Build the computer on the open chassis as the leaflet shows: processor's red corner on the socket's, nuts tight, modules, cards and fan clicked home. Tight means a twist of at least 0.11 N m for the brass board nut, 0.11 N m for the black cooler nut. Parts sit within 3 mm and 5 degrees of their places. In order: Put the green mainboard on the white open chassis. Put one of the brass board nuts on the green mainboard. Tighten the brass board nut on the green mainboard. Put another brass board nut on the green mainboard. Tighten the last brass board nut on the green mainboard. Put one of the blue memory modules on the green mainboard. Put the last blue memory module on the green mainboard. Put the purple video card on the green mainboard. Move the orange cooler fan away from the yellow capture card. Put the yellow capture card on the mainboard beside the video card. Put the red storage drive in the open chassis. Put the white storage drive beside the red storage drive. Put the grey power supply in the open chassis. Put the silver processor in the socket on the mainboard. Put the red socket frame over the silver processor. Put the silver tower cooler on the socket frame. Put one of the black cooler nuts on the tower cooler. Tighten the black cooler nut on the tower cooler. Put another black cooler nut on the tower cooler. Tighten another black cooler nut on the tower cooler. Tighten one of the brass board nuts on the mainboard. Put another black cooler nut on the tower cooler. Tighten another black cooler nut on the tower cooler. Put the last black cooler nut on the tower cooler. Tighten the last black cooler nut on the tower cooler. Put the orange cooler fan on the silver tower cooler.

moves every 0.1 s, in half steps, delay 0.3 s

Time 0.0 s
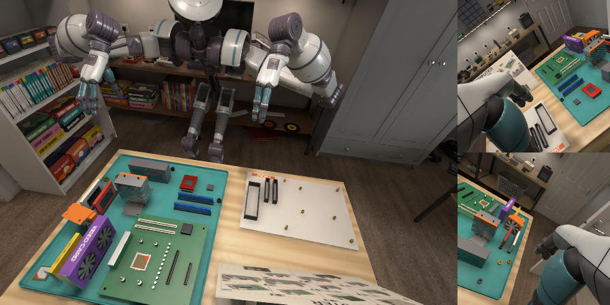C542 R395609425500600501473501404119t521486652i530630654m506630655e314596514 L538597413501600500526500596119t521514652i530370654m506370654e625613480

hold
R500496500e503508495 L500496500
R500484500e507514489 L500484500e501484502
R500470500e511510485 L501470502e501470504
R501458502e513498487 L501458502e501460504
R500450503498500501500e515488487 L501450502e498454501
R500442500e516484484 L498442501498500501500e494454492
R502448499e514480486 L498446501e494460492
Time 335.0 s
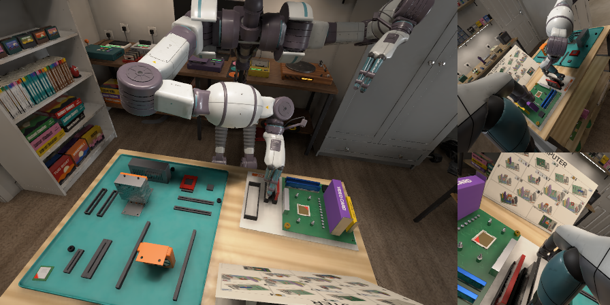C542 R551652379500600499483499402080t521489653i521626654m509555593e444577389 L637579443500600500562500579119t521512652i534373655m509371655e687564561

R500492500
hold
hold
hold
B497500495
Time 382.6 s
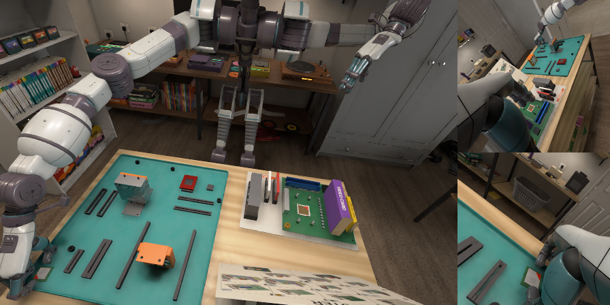C542 R384674298500600498498498400024t524526633i525588634m509554592e405586431 L624579436500600500574500567119t521512652i534373655m509371655e694564545

Ri499504503
Rt500504500i500499502
Rt500505500i500497502
R500516500t500505500
Rt500503500i500497502
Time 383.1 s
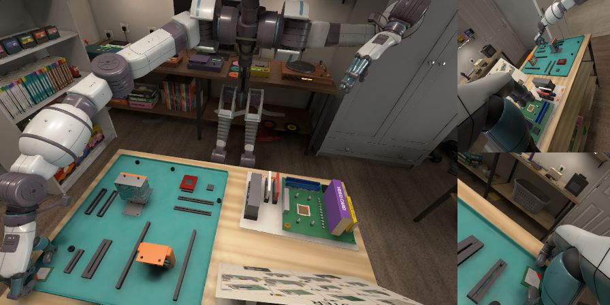C542 R384674299500600496499496400024t524527633i525588634m509554592e405587432 L624579437500600500574500567119t521512652i534373655m509371655e694564545

Rt500502500i500497502
Rt500502500i500497502
Rt500502500i500497501
Rt500503500i501496501
Rt500503500
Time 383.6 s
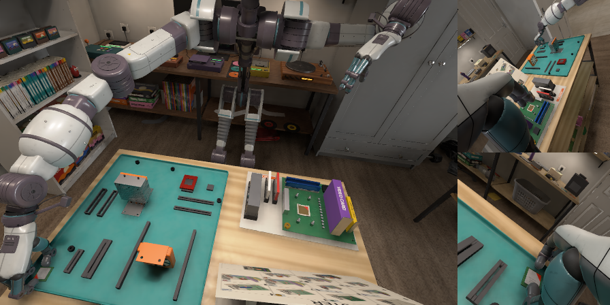C542 R384674298500600496499496400015t524532634i526582634m509554592e405587431 L624579437500600500574500567119t521512652i534373655m509371655e694564545

Rt499503500i500496501
Rt500503500i500496501
Rt500503500
Rt500503499i500496500
Rt500504500i501495500
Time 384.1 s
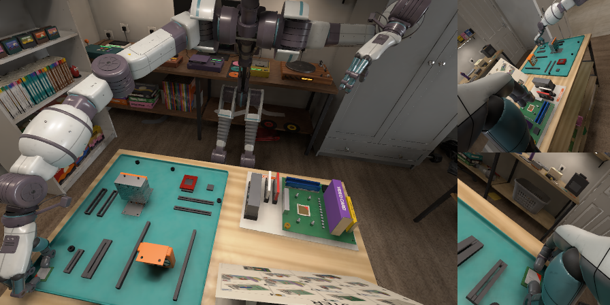C542 R384674298500600497499497400009t524536634i526578635m509554592e406587431 L624579437500600500574500567119t521512652i534373655m509371655e694564545

Rt500504500
Ri501495500
Rt500503500i501494500
Rt500504500
Ri501494499
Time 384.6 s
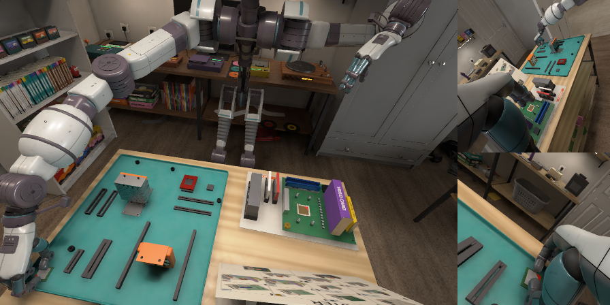C542 R384674298500600497499497400003t524541634i527576636m509554592e406587431 L624579437500600500574500567119t521512652i534373655m509371655e694564545

Rt500504500i501494499
Rt500504500i501494500
Ri500496501
Rt500503500
Rt500503500
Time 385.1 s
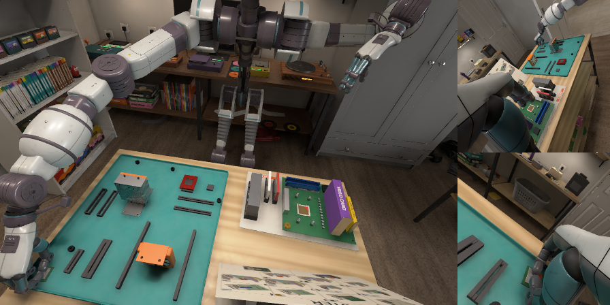C542 R384674299500600497499497400000t524546633i528568635m509554592e406587431 L624579437500600500574500567119t521512652i534373655m509371655e694564545

Rt500500499i500499500
Rt501503498i501497499m500500498
Rt501506497i501494497m500499496
hold
Rm500500496
Rm500500496
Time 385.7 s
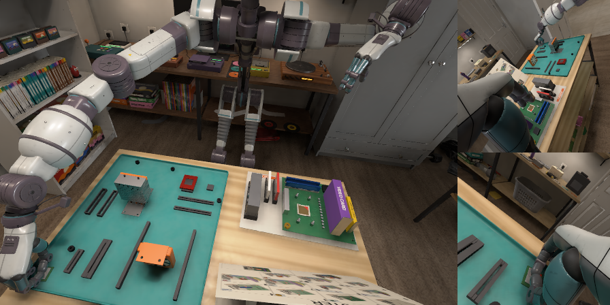C542 R384675298500600498499498400000t524548633i528565634m509554591e406587431 L624579436500600500574500567119t521512652i534373655m509371655e694564545

R500506503m500500496
R500496503m500500496
R500490503m500500496
R498484501m500500496e491480502
R500484500m500500496
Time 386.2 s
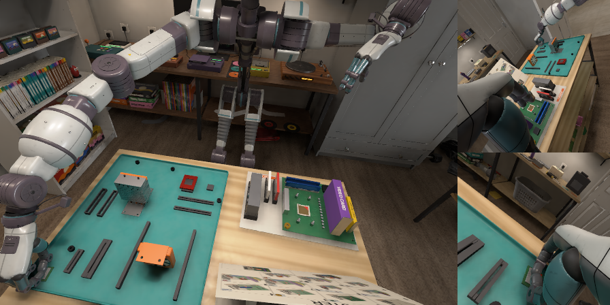C542 R384675299500600498499498400000t524549632i528564634m509554585e406587431 L624579436500600500574500567119t521512652i534373655m509371655e694564545

Rt501506497m500501497
hold
Rm500502499
hold
R500498500t501503501i500498501m500500501
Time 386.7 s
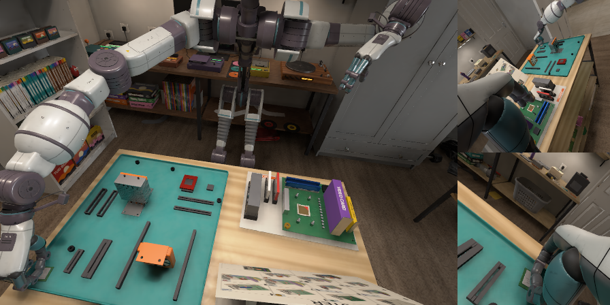C542 R384672299500600498499498400000t524549633i528564634m509555579e404584431 L624579436500600500574500567119t521512652i534373655m509371655e694564545

R501490502t501488511i497515513m500499506
R501484502t492466519i494538519m499501509
R500482500t497462517i494544516m499499511
R500484503t500469509m500499509
R499484508502500499500t503485502i498521502
